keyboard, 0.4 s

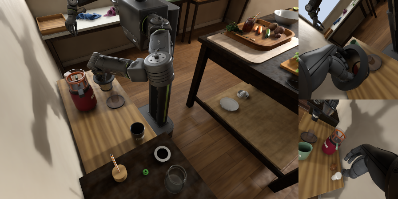R -525 517 1125, -1 99 -14, -7 -14 -99, 25, tips 12 21 104, 20 58 106, 5 58 105, -9 34 55, -19 34 49. L -242 565 680, -1 100 4, 35 4 -93, 33, tips 10 -8 105, 18 -71 105, 4 -38 98, -8 -34 55, -18 -33 50. Base. Camera 887, 0 73 68, 100 0 0

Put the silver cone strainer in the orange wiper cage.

R> a1 f1 L> a74 r44 w36 i1 z16
